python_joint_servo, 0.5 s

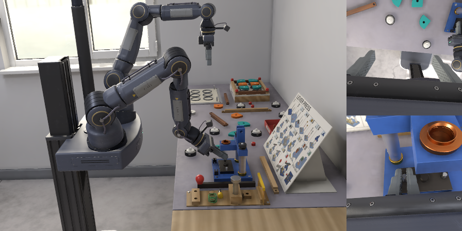R joints -15 65 -3 114 28 -54 -22, 541 -80 56, 79 -1 -61, -1 -100 0, 8. L joints -12 23 0 70 -20 91 12, 496 219 411, 0 0 -100, 0 -100 0, 110. Torso joints 578. Base. Camera 406 -1514 772, -5 94 -34, 100 3 -5
right.servo_j([-0.264, 1.139, -0.049, 1.992, 0.482, -0.934, -0.389])
right.gripper.move(0.008)
left.servo_j([-0.205, 0.402, -0.005, 1.227, -0.341, 1.585, 0.207])
left.gripper.move(0.110)
torso.move(0.578)
base.move(0.000, 0.000, 0.000)

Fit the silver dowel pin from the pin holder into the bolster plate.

right.servo_j([-0.257, 1.151, -0.050, 1.977, 0.488, -0.901, -0.395])
right.gripper.move(0.000)
left.servo_j([-0.205, 0.404, -0.005, 1.221, -0.341, 1.588, 0.207])
torso.move(0.577)
